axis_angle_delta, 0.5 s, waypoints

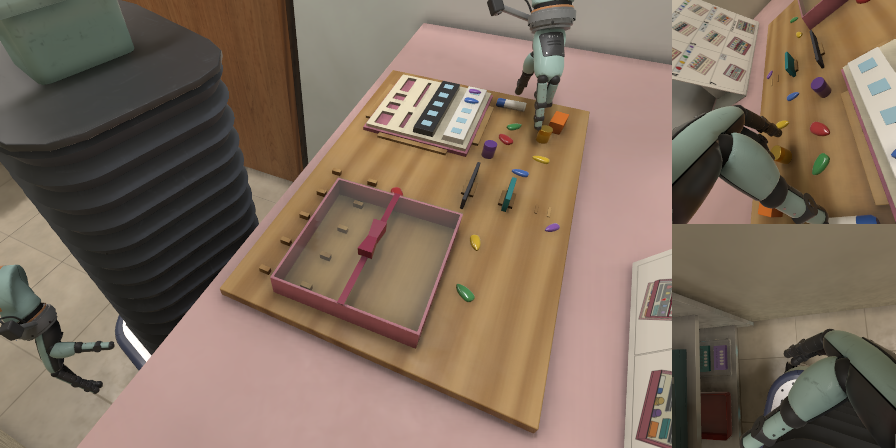R 136 -235 552, 67 57 -47, -5 -60 -80, 81, tips 13 -10 103, 18 89 104, 3 90 105. L 471 491 859, -4 3 -100, -70 71 5, 59, tips 13 10 103, 13 -88 104, 6 -37 62. Base. Camera 661 -176 1255, -47 48 -74, 74 68 -2

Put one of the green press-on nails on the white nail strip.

right position: 0.0 0.0 0.0; rotation: 0.05 -0.40 0.91 0.8; thumb: 0.0 0.0 0.0; index: 0.0 0.0 0.0; middle: 0.0 0.0 0.0
left position: -0.6 0.0 -1.6; rotation: -0.56 0.27 0.78 15.4; gripper: 2.5; thumb: 0.0 -2.5 -1.3; index: 0.0 2.4 -1.3; middle: 0.0 0.0 -0.1
base: 0.0 0.0 0.0
